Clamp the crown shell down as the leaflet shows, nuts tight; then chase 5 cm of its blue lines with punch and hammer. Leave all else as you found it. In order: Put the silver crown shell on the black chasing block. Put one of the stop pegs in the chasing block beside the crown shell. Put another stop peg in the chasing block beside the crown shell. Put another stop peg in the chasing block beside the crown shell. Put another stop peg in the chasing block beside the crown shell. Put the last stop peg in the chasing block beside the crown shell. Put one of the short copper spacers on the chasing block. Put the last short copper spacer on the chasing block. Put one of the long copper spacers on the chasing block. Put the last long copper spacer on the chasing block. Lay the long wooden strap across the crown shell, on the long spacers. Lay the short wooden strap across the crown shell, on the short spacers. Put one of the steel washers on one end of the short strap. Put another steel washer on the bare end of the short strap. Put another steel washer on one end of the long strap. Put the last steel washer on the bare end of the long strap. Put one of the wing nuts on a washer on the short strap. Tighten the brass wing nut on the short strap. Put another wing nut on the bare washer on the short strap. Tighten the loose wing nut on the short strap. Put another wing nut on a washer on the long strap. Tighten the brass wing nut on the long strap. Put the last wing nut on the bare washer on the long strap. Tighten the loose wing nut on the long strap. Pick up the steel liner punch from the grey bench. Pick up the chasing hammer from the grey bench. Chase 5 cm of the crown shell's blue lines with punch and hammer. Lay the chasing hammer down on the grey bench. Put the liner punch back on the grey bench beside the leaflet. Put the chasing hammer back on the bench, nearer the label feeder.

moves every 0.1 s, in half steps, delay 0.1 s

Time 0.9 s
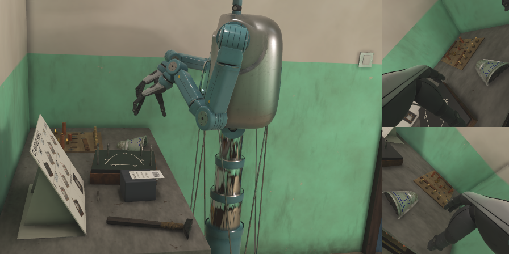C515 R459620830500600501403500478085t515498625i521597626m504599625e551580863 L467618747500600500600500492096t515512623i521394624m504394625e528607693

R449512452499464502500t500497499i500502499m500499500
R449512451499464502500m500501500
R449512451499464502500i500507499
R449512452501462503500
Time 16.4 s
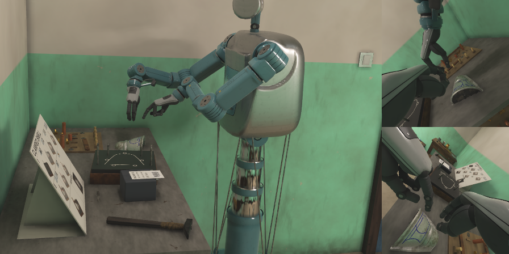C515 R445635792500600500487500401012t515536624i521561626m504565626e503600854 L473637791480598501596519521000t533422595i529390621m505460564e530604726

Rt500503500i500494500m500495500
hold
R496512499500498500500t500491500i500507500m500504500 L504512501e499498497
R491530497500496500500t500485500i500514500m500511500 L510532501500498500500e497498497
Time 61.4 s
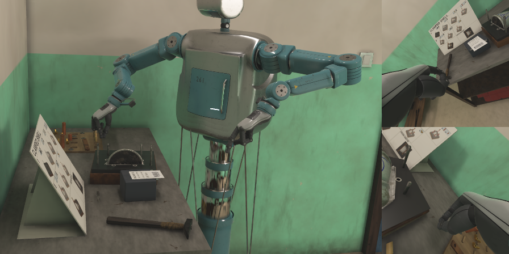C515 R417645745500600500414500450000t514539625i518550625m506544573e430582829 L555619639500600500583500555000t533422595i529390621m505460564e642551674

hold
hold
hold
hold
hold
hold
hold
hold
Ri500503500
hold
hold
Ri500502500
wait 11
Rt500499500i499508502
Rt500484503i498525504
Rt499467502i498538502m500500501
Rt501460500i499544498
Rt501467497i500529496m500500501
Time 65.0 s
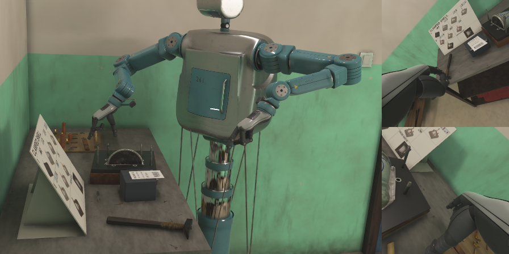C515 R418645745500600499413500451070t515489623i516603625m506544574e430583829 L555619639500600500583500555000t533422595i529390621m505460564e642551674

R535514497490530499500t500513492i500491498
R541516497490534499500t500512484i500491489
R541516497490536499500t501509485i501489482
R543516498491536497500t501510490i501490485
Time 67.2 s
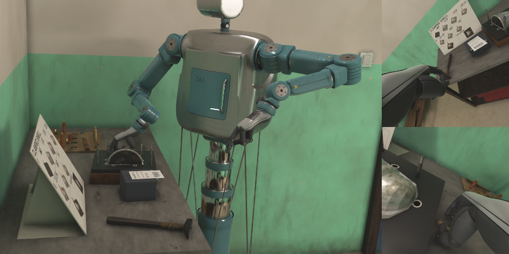C515 R439668743498598481401500511012t517528606i517566607m506544574e448610820 L555619639500600500583500555000t533422595i529390621m505460564e642551674

R500510500
R500512500
R500512500
R502512501498498499500
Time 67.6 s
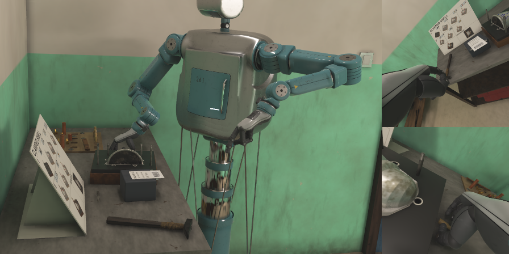C515 R439669743498598481401500511012t517528606i517566607m506544574e449610819 L555619639500600500583500555000t533422595i529390621m505460564e642551674

R502512501
R500512500
R500508500
R500506500
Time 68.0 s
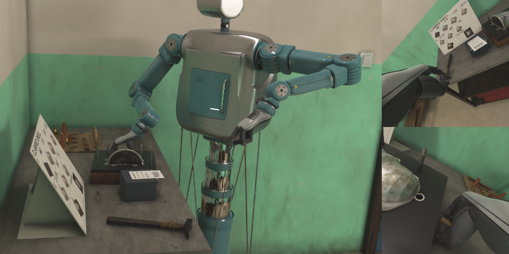C515 R439672743498598480401500511012t517528606i517566607m506544574e449610820 L555619639500600500583500555000t533422595i529390621m505460564e642551674

R500506500
hold
R500504500
R500506500
R500500500
Ri500500501
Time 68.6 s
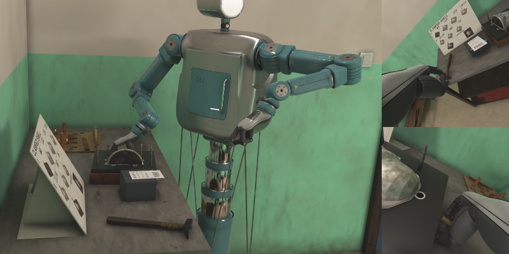C515 R439673743498598480401500511012t517528606i517566607m506544574e450611820 L555619639500600500583500555000t533422595i529390621m505460564e642551674

Rt501500501
Rt500500501
Rt500500501
hold
Rt500502500i500498500
Rt500505500i500495500
hold
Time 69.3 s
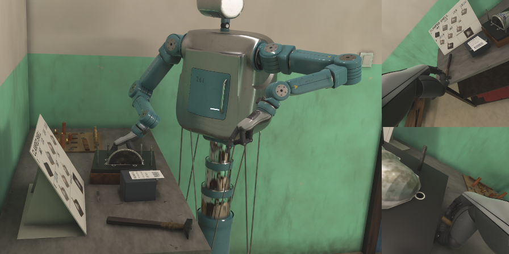C515 R439673743498598480401500511012t517528607i517566608m506544574e450611820 L555619639500600500583500555000t533422595i529390621m505460564e642551674

Ri501495500
Rt500502500i501495500
Ri501495500
Rt500502500i500495500
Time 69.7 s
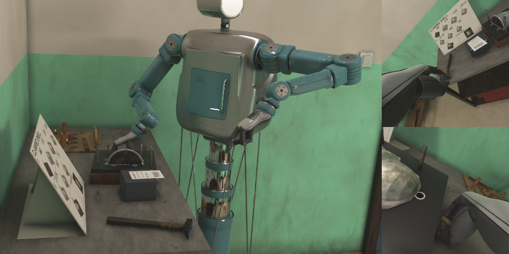C515 R439673743498598480401500511004t517533607i518559608m506544574e450611820 L555619639500600500583500555000t533422595i529390621m505460564e642551674

Rt500499499i500499499
Rt500501498i500498498m500500498
Rt501503498i501497498m500500497
Rm500500497
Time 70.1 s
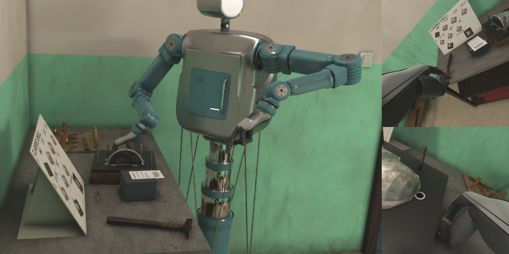C515 R439673743498598480401500511003t517532606i519557608m506544574e450611820 L555619639500600500583500555000t533422595i529390621m505460564e642551674

Rt501504499i501496499m500500497
R500502500t500503499m500500497
Rt500504499m500500497
Ri500496498m500500497
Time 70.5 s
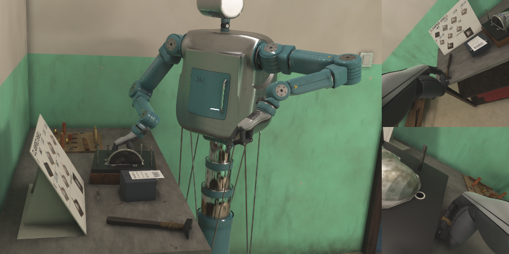C515 R439673743498598480401500511001t518534606i519556608m506544570e450611820 L555619639500600500583500555000t533422595i529390621m505460564e642551674

hold
Rm500500497
hold
Rm500500497
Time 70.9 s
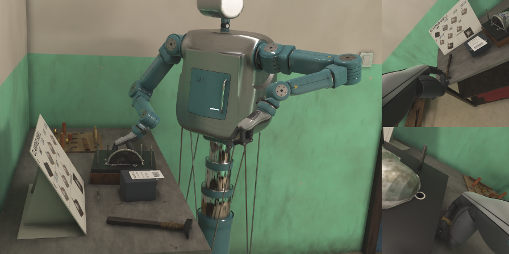C515 R439673743498598480401500511001t518534606i519556608m507544567e450611820 L555619639500600500583500555000t533422595i529390621m505460564e642551674

hold
hold
Rm500501499
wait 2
Rt500503499m499498499
hold
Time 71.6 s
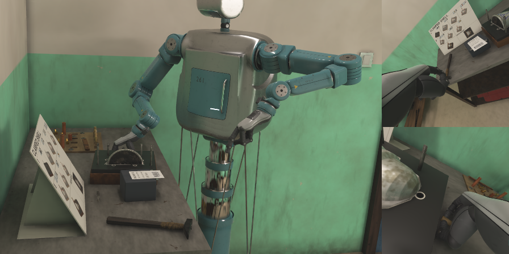C515 R439673743498598480401500511001t518534606i519556608m507545563e450611820 L555619639500600500583500555000t533422595i529390621m505460564e642551674

hold
Rm500499500
hold
Rt500502499m500499501
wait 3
R499492504500494500500
R499486510500488500500
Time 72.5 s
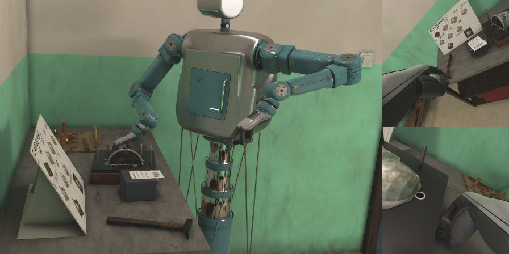C515 R439673743498598480401500511000t518534606i519556608m506542563e450611820 L555619639500600500583500555000t533422595i529390621m505460564e642551674

R494490517499478502500
R492498523499470502500
R491500526500466500500
R492500529500464500500
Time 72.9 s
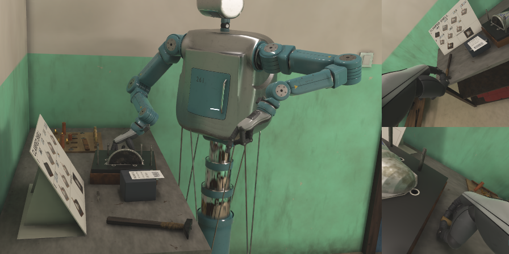C515 R438671745500598480400500499000t518534606i519556608m506542563e446605826 L555619639500600500583500555000t533422595i529390621m505460564e642551674

R490500528500462500500
R490498528500462500500
R490500528500462500500
R490500528500462500500
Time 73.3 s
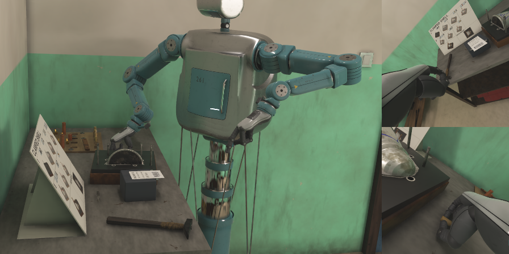C515 R436671752506598481405499469000t518534606i519556608m506542563e440594834 L555619639500600500583500555000t533422595i529390621m505460564e642551674

R490500528500464500500
R490500528500464500500
R493500527500464500500
R491500525500466500500
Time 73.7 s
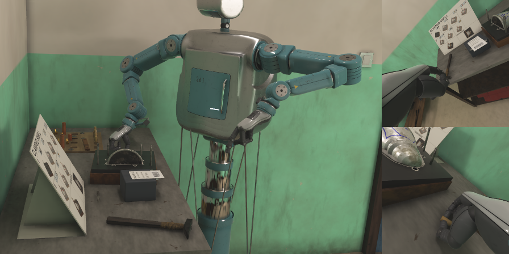C515 R435671757510598483415499447000t518534606i519556608m506542563e436584839 L555619639500600500583500555000t533422595i529390621m505460564e642551674

R493506519501476498500
R496512511501484498500
R498510506
hold
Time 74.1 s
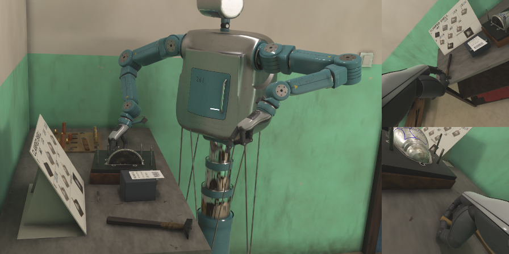C515 R433672762514598486429500429000t518534606i519556608m506542563e435578841 L555619639500600500583500555000t533422595i529390621m505460564e642551674

hold
Ri501497498m500499500
Rt500501500i500499500
Rt500499500i500501500m500501500
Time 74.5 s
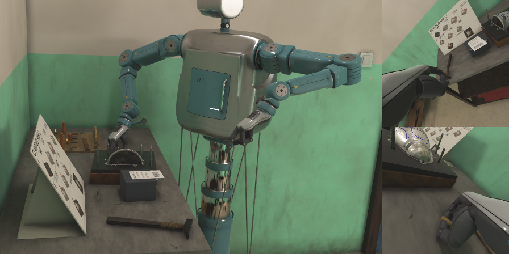C515 R433673763514598486430500429000t518534606i519556608m506541563e435578841 L555619639500600500583500555000t533422595i529390621m505460564e642551674

Rt500498500i500501500m500501500
Rt500498500i500502500
Rt500497500i500502499
Rt500496500i499506500m500500502
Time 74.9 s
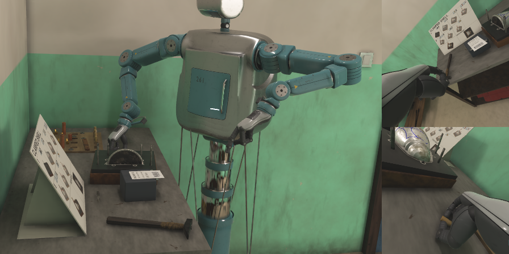C515 R433673763514598486430500429003t518532606i519558608m506542563e435578841 L555619639500600500583500555000t533422595i529390621m505460564e642551674

Rt500498500m500500506
Rm501500506
Rm501500506
Rm500502505
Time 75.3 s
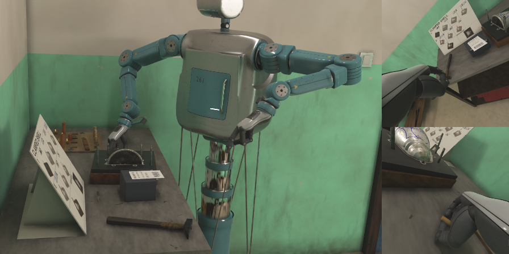C515 R433673762514598486430500429009t518529606i518564608m506542569e435578841 L555619639500600500583500555000t533422595i529390621m505460564e642551674

Rm500502504
hold
hold
R499498496511500512500m500500501
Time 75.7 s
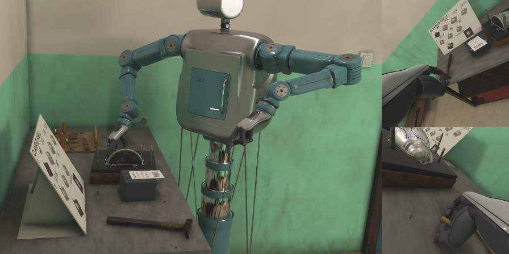C515 R433673762514598486430500429009t518529606i518564608m506544573e435578841 L555619639500600500583500555000t533422595i529390621m505460564e642551674

R500498494520500522500
R501498496526500524500
R502498501527500524500e500528477
R502498501527500526500
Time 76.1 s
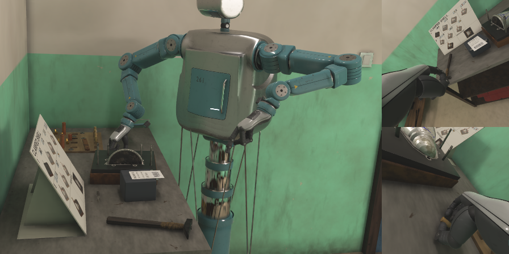C515 R433673762500600500430500429009t518529606i518564608m506543574e435582839 L555619639500600500583500555000t533422595i529390621m505460564e642551674

R503500499525500526500
R501500498525500526500
R501500498527500526500
R503500499527500526500
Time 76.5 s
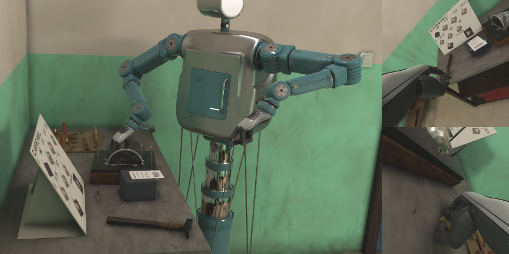C515 R432672763481596518430500429009t518529606i518564608m506543574e436589834 L555619639500600500583500555000t533422595i529390621m505460564e642551674

R501500498525500526500
R501500498525500526500
R503502499526500524500
R500500500516500516500
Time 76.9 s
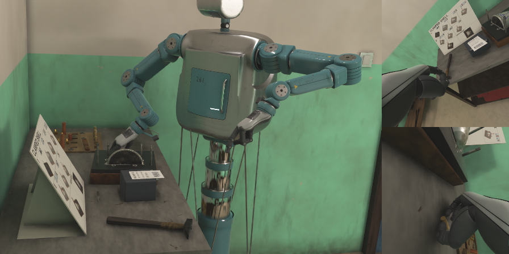C515 R432672763463586535430500429009t518529606i518564608m506543574e440599827 L555619639500600500583500555000t533422595i529390621m505460564e642551674

R500500500
hold
hold
R499500502
R496502505e492492499
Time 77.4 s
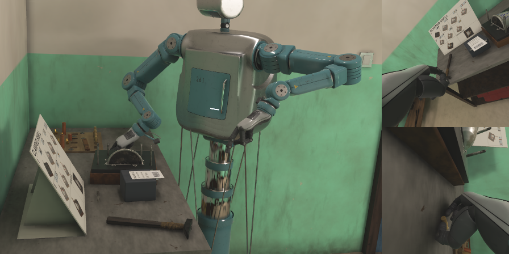C515 R432672763459582539430499429009t518529606i518564608m506543574e441602824 L555619639500600500583500555000t533422595i529390621m505460564e642551674

R494504506e492492499
hold
R500500500
R500500500
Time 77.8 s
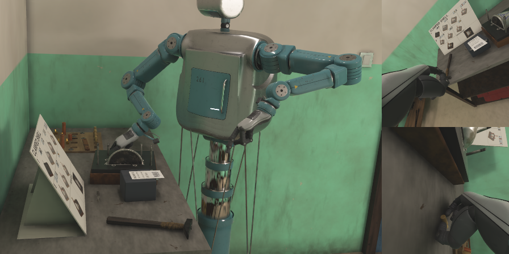C515 R431672764459582539430499429009t518530606i518564608m506543574e440601824 L555619639500600500583500555000t533422595i529390621m505460564e642551674

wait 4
Rt500502500i500498500
R499500502t500505500i501495500
R499502502
Ri501495500
Rt500502500i500495500
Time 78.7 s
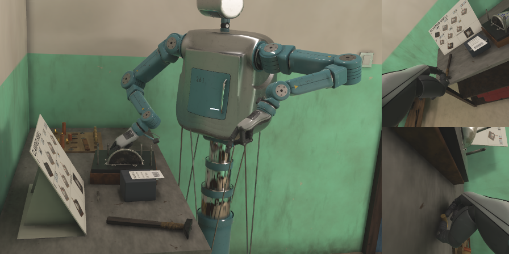C515 R431672764459583539430499429004t518533606i518560608m506543574e440601824 L555619639500600500583500555000t533422595i529390621m505460564e642551674

Ri500495500
Rt500499499i500499499
Rt501501498i501498498m500500498
Rt501503498i501497498m500500497
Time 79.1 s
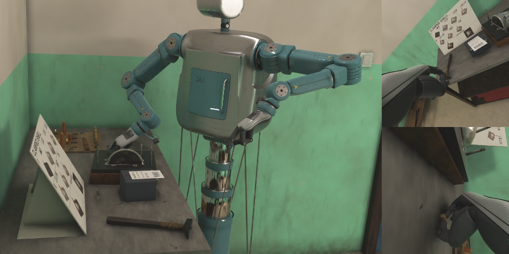C515 R431672764459583539430499429002t517534606i518557608m506543574e440601824 L555619639500600500583500555000t533422595i529390621m505460564e642551674

Rm500500497
Rt500504499i500496499m500500497
Rm500500497
Ri501495498m500500497
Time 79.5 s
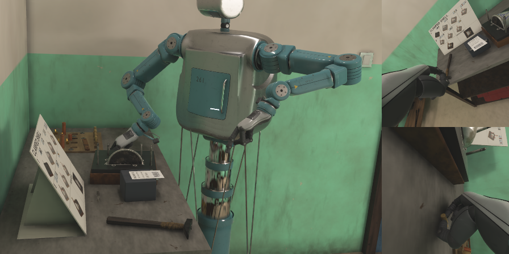C515 R431672764459583539430499429001t518534606i519557607m506544571e440601824 L555619639500600500583500555000t533422595i529390621m505460564e642551674

Rt500505498m500500497
hold
Rm500500497
hold
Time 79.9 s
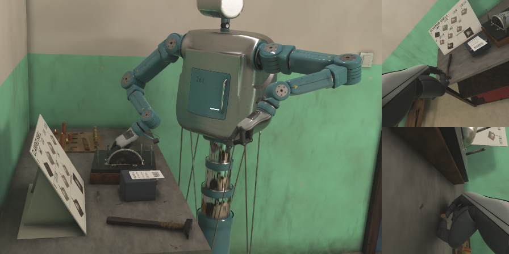C515 R431672764459583539430499429001t518534606i519557607m507544567e440601824 L555619639500600500583500555000t533422595i529390621m505460564e642551674

Rm500500497
Ri500496498m499498499
Rm499498499
hold
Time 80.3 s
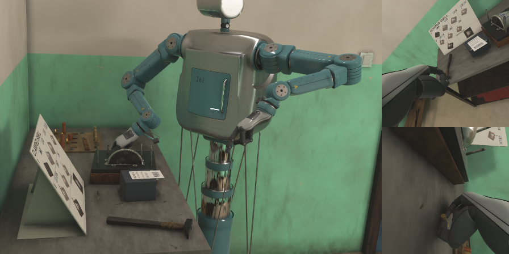C515 R431672764459583539430499429001t518534606i519557607m506543564e440601824 L555619639500600500583500555000t533422595i529390621m505460564e642551674

Rm500498500
hold
Ri501497499
hold
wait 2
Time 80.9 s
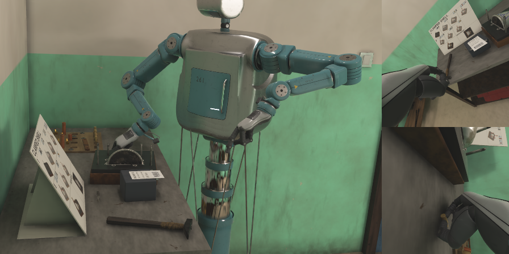C515 R431672764459583539430499429000t518535606i519557608m506540564e440601824 L555619639500600500583500555000t533422595i529390621m505460564e642551674

R500504500
Ri500498499
hold
hold
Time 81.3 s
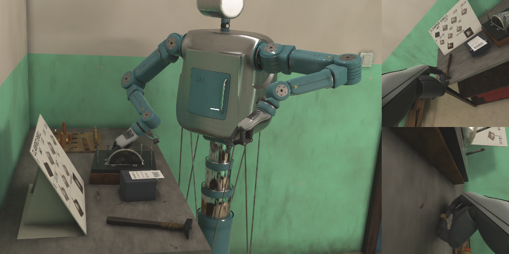C515 R431672764459583539430499429000t518535606i519558607m506540564e440601824 L555619639500600500583500555000t533422595i529390621m505460564e642551674

hold
R500480500
R501458498501500498500
R501438492494504494500
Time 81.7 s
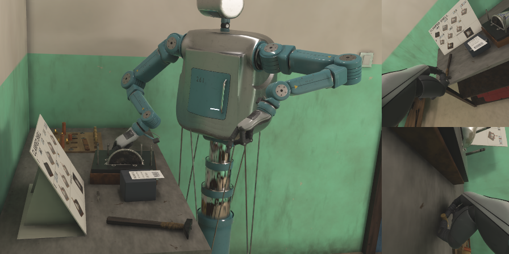C515 R431670764459583539430500428000t518535606i519558608m506540564e440600824 L555619639500600500583500555000t533422595i529390621m505460564e642551674

R503430484485508488500
R503448478478510484500
R505472474472512482500
R507486473471514479500
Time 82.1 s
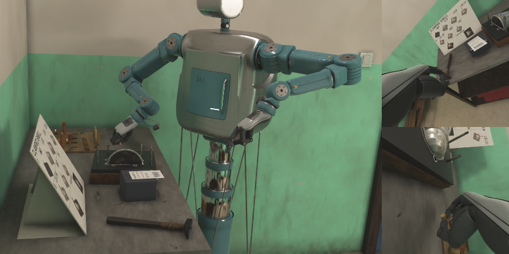C515 R432658761468589532427498432000t517535606i518558608m506540564e437595827 L555619639500600500583500555000t533422595i529390621m505460564e642551674

R508488471471514479500
R508488471471514479500
R507488473469514479500e492482510
R507488473469512479500
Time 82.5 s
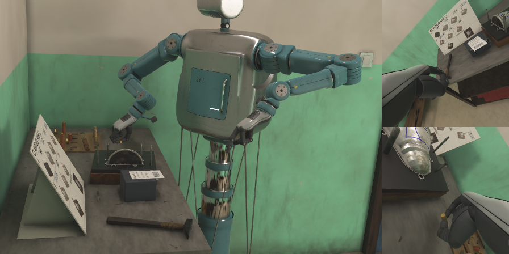C515 R434656754485598515420497440000t517535606i518558608m506540564e436592829 L555619639500600500583500555000t533422595i529390621m505460564e642551674

R507488473469512481500
R507488473469514481500
R507490473468514482500
R509490474468512482500
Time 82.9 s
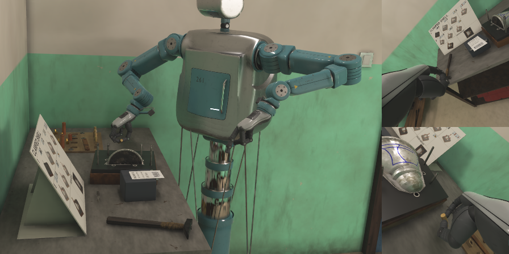C515 R436653748500600493414497450000t517535606i518558608m506540564e435589832 L555619639500600500583500555000t533422595i529390621m505460564e642551674

R507490473467512484500
R510490472467512486500
R509492474467514486500
R509492474467514486500
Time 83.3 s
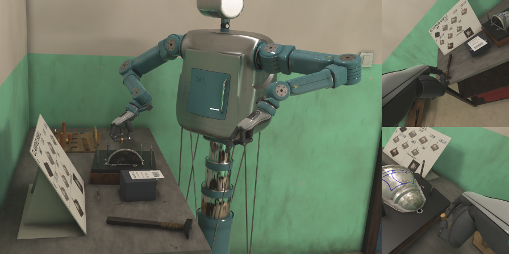C515 R439651741510595469409496459000t517535606i518558608m506540564e436589835 L555619639500600500583500555000t533422595i529390621m505460564e642551674

R512492472464512487500
R512492472464512487500
R511492474466514488500e523522506
R510492472465514490500
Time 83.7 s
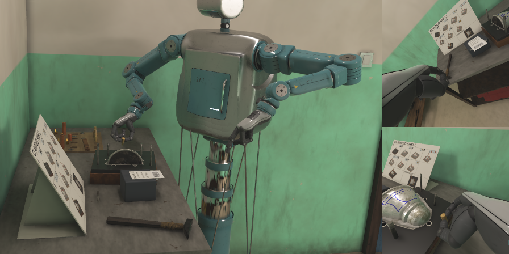C515 R441649734515583446405496469000t517535606i518558608m506540564e441592837 L555619639500600500583500555000t533422595i529390621m505460564e642551674

R510494472465514490500
R511498474466514488500
R510502476470512489500
R508520482479508495500
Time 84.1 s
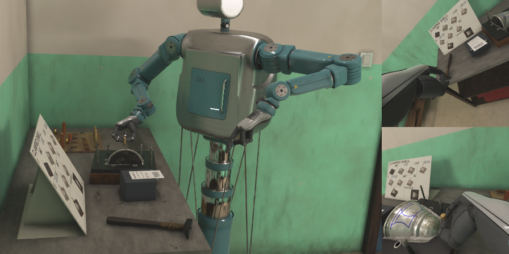C515 R443646728514565425402498479000t517535606i518558608m506540564e448599838 L555619639500600500583500555000t533422595i529390621m505460564e642551674

R503534491488504498500
R501526496494502498500
hold
hold
